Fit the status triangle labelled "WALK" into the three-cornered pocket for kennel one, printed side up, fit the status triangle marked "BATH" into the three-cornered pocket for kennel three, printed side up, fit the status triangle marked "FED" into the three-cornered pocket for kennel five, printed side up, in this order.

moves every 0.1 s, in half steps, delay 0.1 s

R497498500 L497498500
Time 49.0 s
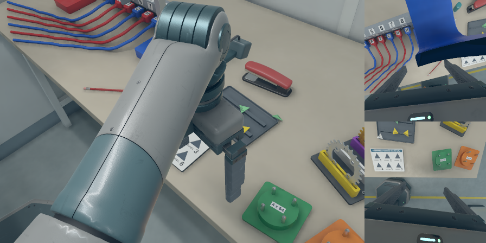C548 R498624328500600500557500418128e455573257 L444609466500600500557500418128e364558493

R498500507
R498502514500500500492
R499508533
R503514555500502497491
R506524582
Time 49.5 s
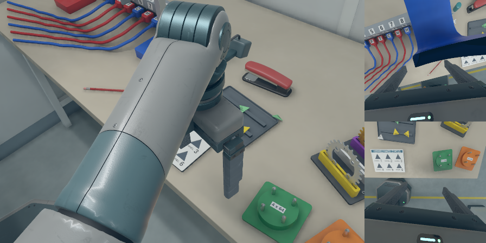C548 R498625332500600500557500418111e457572260 L444609466500600500557500418128e365558493

R508534606502504496492
R509540623
R510542632503504498491e545488606
R510542634e543490612 L496498501
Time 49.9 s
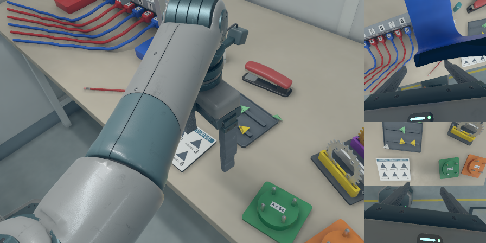C548 R500631349501600500555500417094e464570274 L444609466500600500557500418128e365558493

R510542634504504495492e539494618
R510544634e535502618
R510542634504504495491
R510542634 L497498500
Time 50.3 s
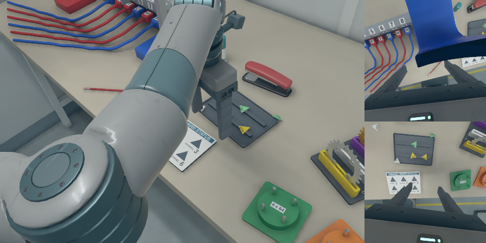C548 R502639372503600501554500416077e470570294 L444609466500600500557500418128e364558493

R510542634504504495492
R510542634
R511542633504504495491
R511542633
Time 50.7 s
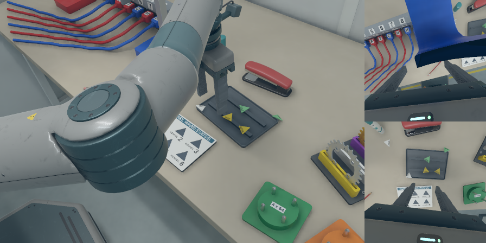C548 R505647394504600502552500415060e473573315 L444609466500600500557500418128e365558493

R510542632504504495492e495528638
R508542633e486530639
R507542631504504495491
R507538631
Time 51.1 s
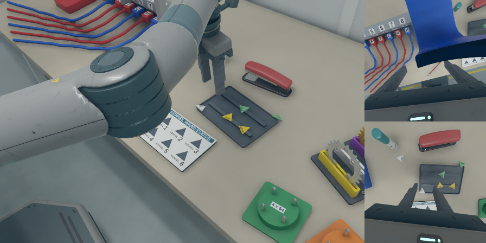C548 R507654417506600503550500413043e472577338 L444609466500600500557500418128e364558493

R507534631504504495492
R506528620
R506522602502502493500
R504520576
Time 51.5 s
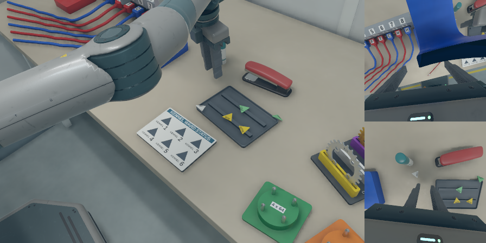C548 R508661438507600504548500413035e465584361 L444609466500600500557500418128e364558493

R502522550
R501518529
R501512512
hold
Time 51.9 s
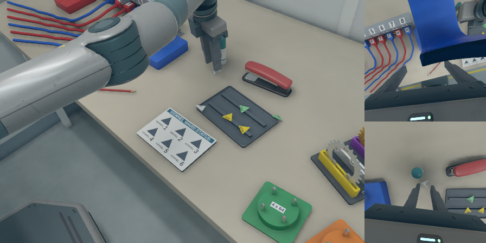C548 R509664447509600504548500412035e460588370 L444609466500600500557500418128e364558493

hold
hold
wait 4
R495498496
R494496495
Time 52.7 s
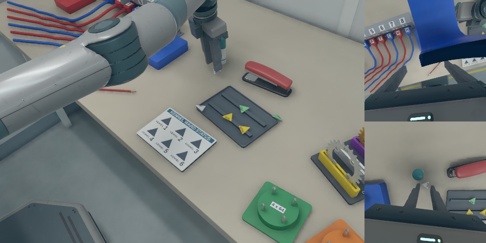C548 R509665447509599505548500412035e461588370 L444609466500600500557500418128e364558493

hold
hold
hold
R500500500
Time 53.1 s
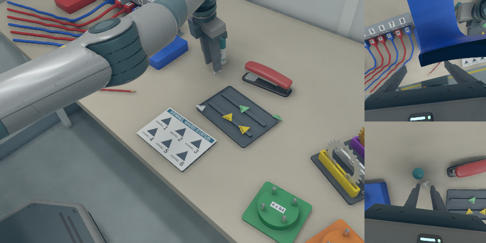C548 R509665447509599505548500412035e461588369 L444609466500600500557500418128e364558493

R503502500
R508508504
R511514504
R511520504
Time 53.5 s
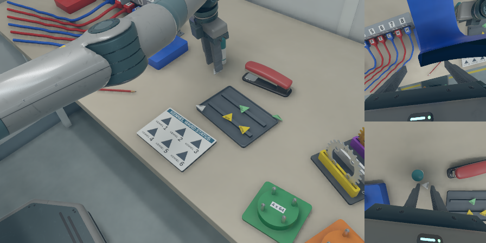C548 R510666448509599505548500412035e459590372 L444609466500600500557500418128e364558493

R508522501
R503520500
R500516497
hold
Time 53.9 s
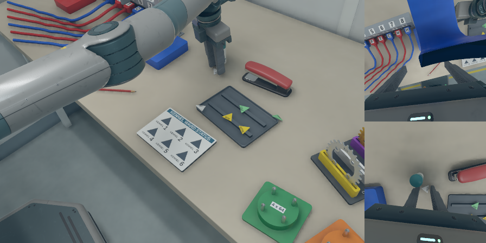C548 R512670448509599505548500412035e458593374 L444609466500600500557500418128e364558493

R498504497
hold
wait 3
R498498497
hold
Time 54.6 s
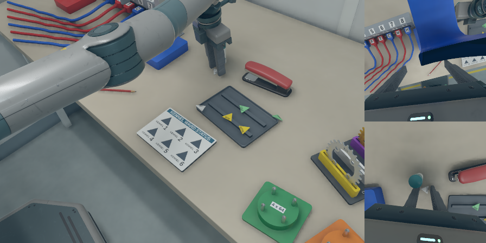C548 R512671448509599505548500412035e458593375 L444609466500600500557500418128e364558493

R496496498500500500487
hold
hold
hold
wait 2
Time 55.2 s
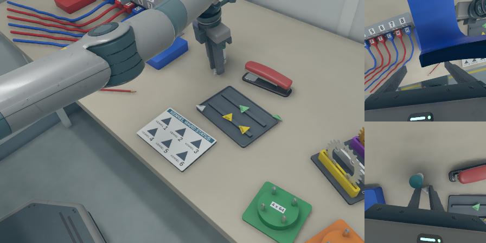C548 R512670449509599505548500412024e458593375 L444609466500600500557500418128e364558493

R498490497
R496478495
R492462489502506499500
R486448481502512499500
R476450463500526500500
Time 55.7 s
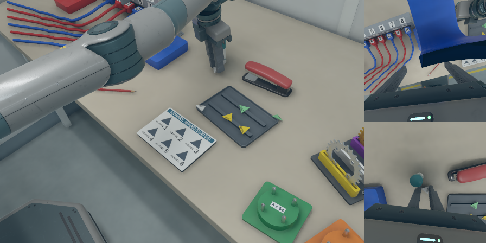C548 R511667448510599505547500412024e460589371 L444609466500600500557500418128e364558493

R462460446500538500500
R446476423501554502500
R433488405501568502500e542454395
R425494394500578503500
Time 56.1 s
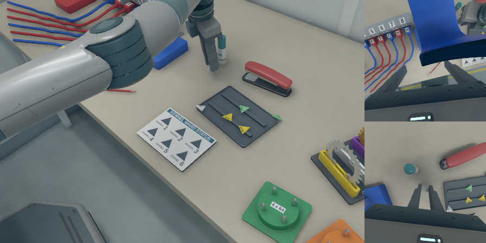C548 R505661439511599503525500403024e467581355 L444609466500600500557500418128e364558493

R421498389500582503500
R418498389500582503500
R418498389500582503500
R417498390500582503500
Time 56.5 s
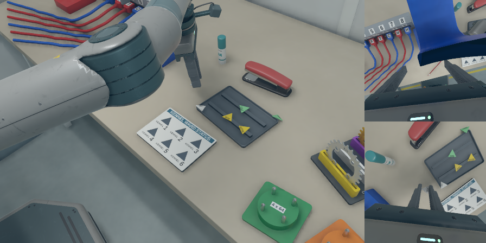C548 R492660421511599498478501402024e471574338 L444609466500600500557500418128e364558493

R418500392500580503500e508474420
R426506403500572503500e506484434
R438514419497560502500
R456528443497544502500
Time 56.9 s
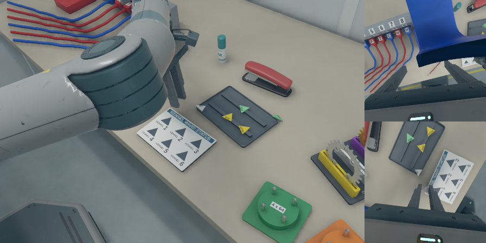C548 R479661404509599495438501421024e472570324 L444609466500600500557500418128e365558493

R470536463498528501500
R481532481498516501500
R490520490
R495510496
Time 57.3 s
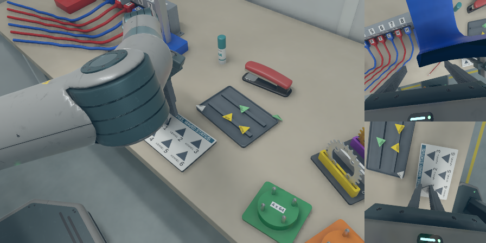C548 R475666398507599492426500433024e473572322 L444609466500600500557500418128e365558493

hold
hold
hold
hold
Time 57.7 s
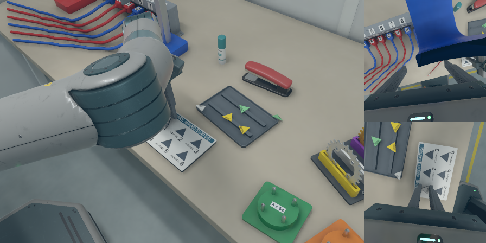C548 R474667398507599492426500433024e473573322 L444609466500600500557500418128e365558493

hold
hold
R498498501
hold
hold
R498498501
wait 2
R498500501
R497502502500498500500
hold
R498502501
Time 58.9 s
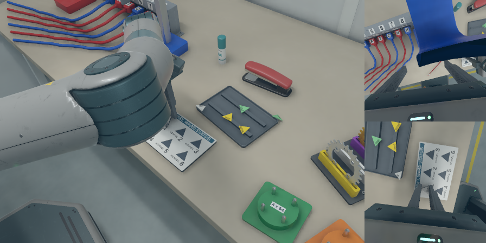C548 R474668398507599492426500433024e473573323 L444609466500600500557500418128e365558493

hold
hold
hold
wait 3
R497500500500500500509
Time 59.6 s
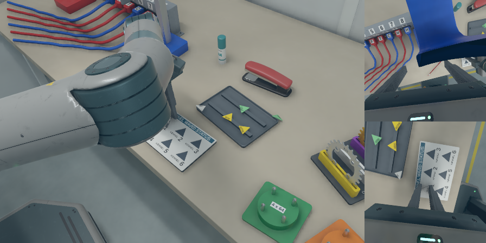C548 R474668398507599492426500432024e473573323 L444609466500600500557500418128e365558493

hold
hold
R499498498
hold
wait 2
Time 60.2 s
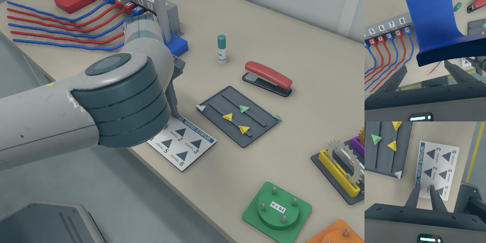C548 R474669398507599492426500432033e473573323 L444609466500600500557500418128e365558493

R497498500
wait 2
R497490500
R500482500
R507468500502496499500
R519460499500488500500
R539462496500478500500
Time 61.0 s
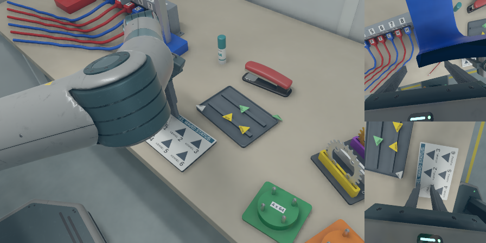C548 R475665398507599492427500431033e473572322 L444609466500600500557500418128e365558493

R564468495499466498500
R592480494499450498500e501504492
R614488493499438498500e502512493
R627496493500430497500e504518495
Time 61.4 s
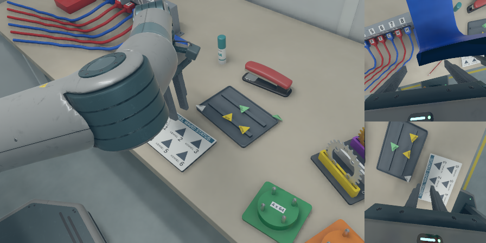C548 R487661397509599494444500417033e473571319 L444609466500600500557500418128e365558493

R631498493499426496500
R633498492499426496500
R633498492499426496500
R633498492501426494500
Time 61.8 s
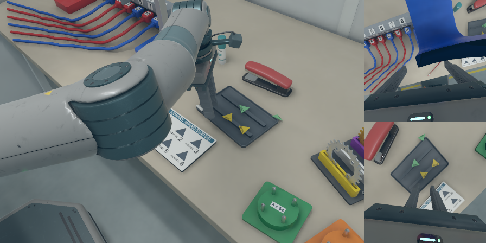C548 R509661396511599498483500401033e474575319 L444609466500600500557500418128e364558493

R631498493501426494500
R628496492501426494500
R624498493501426494500
R610502494501434494500
